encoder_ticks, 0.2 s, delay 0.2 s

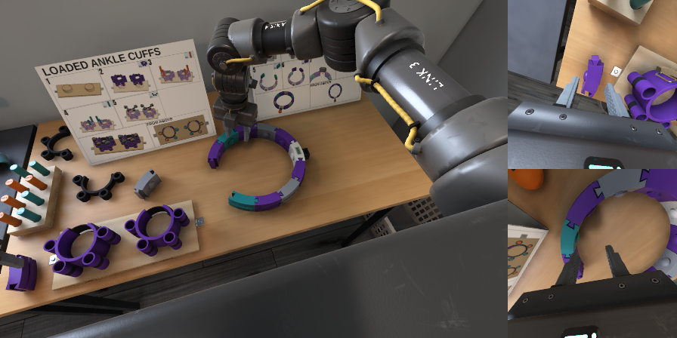R joints 90 6 -113 70 -68 8 8, 591 -100 94, 1 0 -100, -55 -83 0, 48. L joints 97 76 -123 114 -65 -8 -45, 364 501 79, 0 0 -100, 16 -99 0, 47. Torso joints 742. Head -16 58. Camera 117 -18 664, 51 -14 -85, -27 -96 0
3076,2120,766,2841,1269,2136,2142,48,3152,2907,649,3341,1307,1952,1536,47,742,1870,2709

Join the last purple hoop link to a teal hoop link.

3122,2276,739,2962,1278,2139,2076,48,3151,2906,648,3341,1308,1951,1536,47,743,1869,2708
